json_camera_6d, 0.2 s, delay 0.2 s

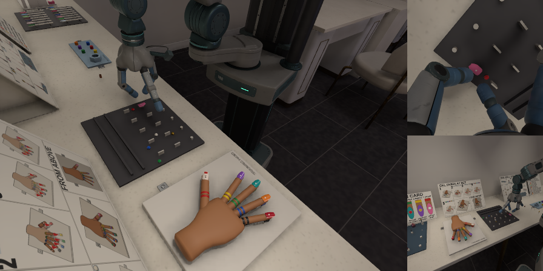R -204 -143 739, -8 71 70, -79 39 -48, 15, tips 0 -17 157, 124 0 138, 0 17 157, -124 0 138. Base. Camera 510, 9 -71 -70
{"arm": {"position": [-0.204, -0.143, 0.739], "rotation": [0.612, 0.591, -0.525, -0.786, 0.385, -0.483], "gripper": 0.015, "thumb": [0.000, -0.017, 0.157], "index": [0.124, 0.000, 0.138], "middle": [0.000, 0.017, 0.157], "ring": [-0.124, 0.000, 0.138]}, "base": [0.000, 0.000, 0.000]}

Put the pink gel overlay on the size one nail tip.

{"arm": {"position": [-0.206, -0.130, 0.751], "rotation": [0.617, 0.590, -0.521, -0.783, 0.389, -0.486], "gripper": 0.015, "thumb": [0.000, -0.016, 0.158], "index": [0.124, 0.000, 0.138], "middle": [0.000, 0.016, 0.158], "ring": [-0.124, 0.000, 0.138]}, "base": [0.000, 0.000, 0.000]}
